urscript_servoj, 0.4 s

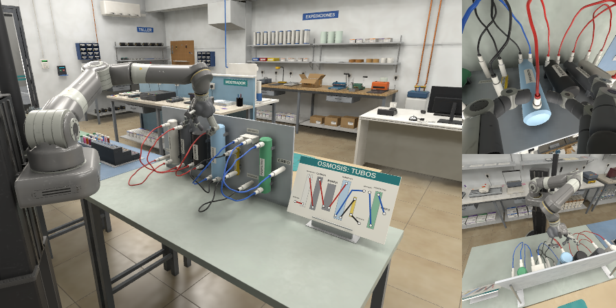R joints -75 71 -90 97 -52 -107 75, 611 335 319, 14 36 -92, -47 84 26, 24, tips 0 -25 158, 30 101 173, 0 22 161, -30 100 174. Torso joints 928. Base. Camera 224 -1013 670, 34 89 -31, 93 -36 -1
servoj([-1.3108, 1.2444, -1.5710, 1.6940, -0.9036, -1.8633, 1.3034])
rq_move(215)
set_thumb([0.000, -0.025, 0.158])
set_index([0.030, 0.101, 0.173])
set_middle([0.000, 0.022, 0.161])
set_ring([-0.030, 0.100, 0.174])
set_torso([0.928])
set_base([0.000, 0.000, 0.0000])

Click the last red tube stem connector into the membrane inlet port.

servoj([-1.5049, 1.2039, -1.7331, 2.0162, -0.9352, -1.9471, 1.1983])
rq_move(184)
set_thumb([0.000, -0.034, 0.158])
set_index([0.030, 0.124, 0.158])
set_middle([0.000, 0.032, 0.160])
set_ring([-0.030, 0.124, 0.158])
set_base([0.000, 0.000, -0.0001])
